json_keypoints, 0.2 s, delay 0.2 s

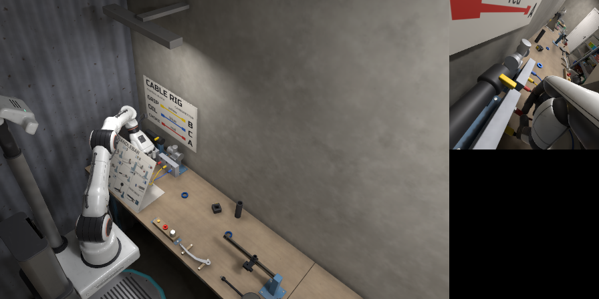R 580 350 44, 1 10 -99, 0 -99 -10, 0, tips 24 55 155, 27 78 156, 9 62 96, -14 58 85, -30 57 77. Base. Camera -222 -851 1439, 58 46 -68, 67 -74 8
{"arm": {"points": [578.2, 338.1, 163.1, 580.0, 360.0, 44.7, 580.0, 340.1, 42.7], "thumb": [23.5, 55.1, 154.6], "index": [26.6, 77.5, 156.5], "middle": [9.2, 61.7, 96.1], "ring": [-13.7, 57.8, 85.5], "little": [-29.6, 57.5, 77.2]}, "base": [0.0, 0.0, 0.000]}

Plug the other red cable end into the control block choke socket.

{"arm": {"points": [599.3, 338.4, 164.8, 601.3, 360.5, 46.5, 601.3, 340.6, 44.5], "thumb": [27.2, 74.4, 143.2], "index": [30.2, 58.5, 144.9], "middle": [9.3, 62.3, 90.7], "ring": [-14.6, 59.2, 80.5], "little": [-30.0, 58.9, 73.0]}}
